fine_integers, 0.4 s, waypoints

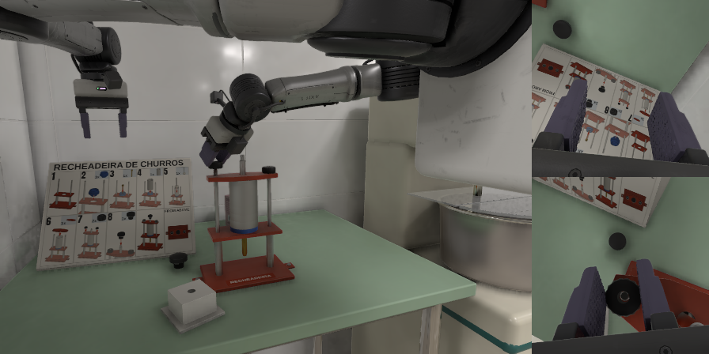R 553 278 1113, 60 36 -71, 51 -86 0, 30. L 569 502 1172, 0 0 -100, -18 98 0, 56. Base. Camera -161 387 1174, 94 -31 -15, -32 -95 -1
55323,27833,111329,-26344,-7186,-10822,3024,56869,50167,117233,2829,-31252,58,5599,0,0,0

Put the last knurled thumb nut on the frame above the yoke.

55339,27836,110451,-26377,-7138,-10955,2340,56871,50173,117234,2796,-31296,4,5599,-9,1,8
